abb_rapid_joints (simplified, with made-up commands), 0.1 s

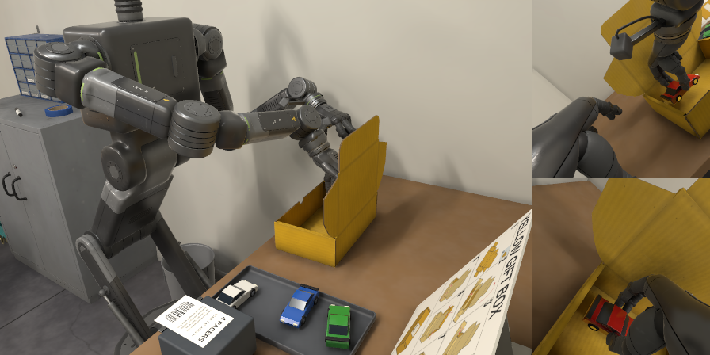R joints 69 -12 -95 62 35 -73 83, 496 170 870, -1 -1 -100, 100 4 -1, 35, tips 15 22 124, 23 72 125, 6 72 125, -11 42 56, -22 41 52. L joints -6 17 28 124 48 -72 -26, 402 342 934, 34 -10 -94, -90 25 -35, 96, tips 15 12 123, 24 -106 124, 6 -107 125, -10 -40 66, -21 -40 59. Torso joints 356. Base. Camera 928 -730 1390, -54 73 -41, 82 58 -5
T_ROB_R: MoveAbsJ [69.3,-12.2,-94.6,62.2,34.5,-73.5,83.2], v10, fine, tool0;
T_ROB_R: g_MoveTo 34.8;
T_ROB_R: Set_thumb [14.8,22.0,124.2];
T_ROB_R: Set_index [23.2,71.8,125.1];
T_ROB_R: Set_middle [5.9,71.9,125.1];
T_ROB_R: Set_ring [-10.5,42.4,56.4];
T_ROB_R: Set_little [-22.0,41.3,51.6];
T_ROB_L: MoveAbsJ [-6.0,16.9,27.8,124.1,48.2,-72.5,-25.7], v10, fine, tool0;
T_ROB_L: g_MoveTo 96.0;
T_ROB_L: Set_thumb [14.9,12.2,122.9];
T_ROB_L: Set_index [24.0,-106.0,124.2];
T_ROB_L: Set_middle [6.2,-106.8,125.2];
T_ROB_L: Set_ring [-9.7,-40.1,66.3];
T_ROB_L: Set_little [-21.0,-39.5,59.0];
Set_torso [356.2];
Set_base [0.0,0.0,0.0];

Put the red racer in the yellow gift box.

T_ROB_R: MoveAbsJ [63.2,-12.9,-92.3,58.0,28.0,-70.6,81.6], v300, fine, tool0;
T_ROB_R: g_MoveTo 20.3;
T_ROB_R: Set_thumb [15.9,38.5,120.6];
T_ROB_R: Set_index [22.5,63.6,123.7];
T_ROB_R: Set_middle [5.6,63.7,122.9];
T_ROB_R: Set_ring [-10.3,42.2,56.3];
T_ROB_R: Set_little [-21.2,40.4,52.3];
T_ROB_L: MoveAbsJ [-6.0,16.9,27.8,124.1,48.2,-72.4,-25.8], v10, fine, tool0;
T_ROB_L: Set_thumb [15.5,11.3,123.0];
T_ROB_L: Set_index [23.8,-106.1,123.7];
T_ROB_L: Set_middle [6.1,-106.4,125.5];
T_ROB_L: Set_ring [-9.8,-40.1,65.7];
T_ROB_L: Set_little [-21.5,-39.5,58.4];
Set_base [0.1,0.0,0.0];
